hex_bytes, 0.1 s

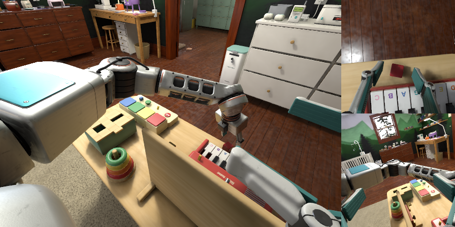R 115 124 128, -62 7 78, 78 8 61, 144. L 266 509 437, 30 93 19, 53 0 -85, 68. Camera 1089, 0 64 77, 100 0 0

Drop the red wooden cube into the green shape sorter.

8008008008008008000047D47FC86280080080087C
